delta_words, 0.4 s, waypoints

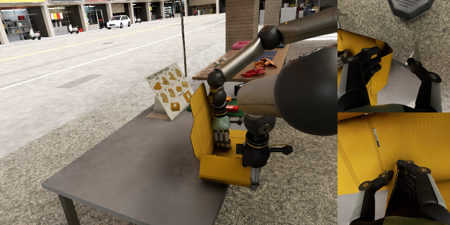R 206 588 956, 13 99 -6, -45 0 -89, 0, tips 0 -7 140, 23 15 147, 0 8 144, -23 1 142. L 219 496 618, 7 95 30, -23 31 -92, 60, tips 0 41 145, 23 -40 147, 0 -37 144, -23 -37 145. Base. Camera 614, -4 39 92, 100 9 0

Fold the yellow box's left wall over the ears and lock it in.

R right 6 down 12 near 1 ccw 1 tipright 1t500522488i500480492m500486494r500494497 L left 4 up 10 away 48 tipnear 3 tipleft 1 open 12t500504500i500496500m500492502r500490501 B500500500
